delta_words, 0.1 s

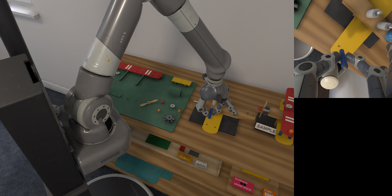R 277 719 691, 9 100 1, 98 -10 16, 7, tips 0 -17 175, 30 100 174, 0 14 178, -30 101 174. Base. Camera 1636, -1 67 74, 100 2 0

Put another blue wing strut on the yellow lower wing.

R right 24 down 12 near 15 cw 4 close 7t500511496i500500500m500483493r500506496
